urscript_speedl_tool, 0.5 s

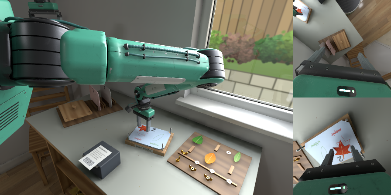R -8 540 726, 0 100 0, -73 0 68, 56. L -470 73 855, 0 100 0, -100 0 -1, 110. Base. Camera 614, 1 45 90, 100 -1 0

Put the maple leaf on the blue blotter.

speedl(in_tool([0.002, 0.011, 0.005, -0.01, 0.00, -0.10]), a=5) # right
rq_move(128) # right
speedl(in_tool([0.001, -0.001, 0.000, 0.00, 0.00, 0.00]), a=5) # left
rq_move(0) # left
set_base([0.000, 0.000, 0.000])
